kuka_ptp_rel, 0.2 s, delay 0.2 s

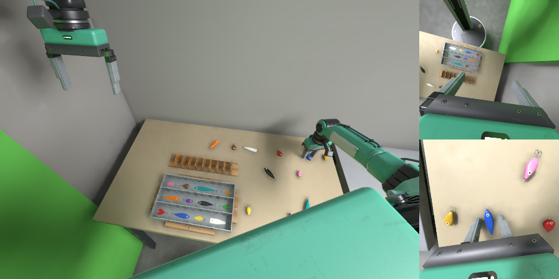R joints 16 56 -26 59 64 -69 -4, 483 -679 854, 0 0 -100, 17 99 0, 39. L joints 132 15 -131 83 140 -89 22, 583 115 1380, -24 14 -96, 41 91 3, 110. Torso joints 863. Base. Head -19 50. Camera 128 -28 1648, 60 -21 -77, -32 -95 0

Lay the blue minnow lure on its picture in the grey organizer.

R: GRIP(18.7)
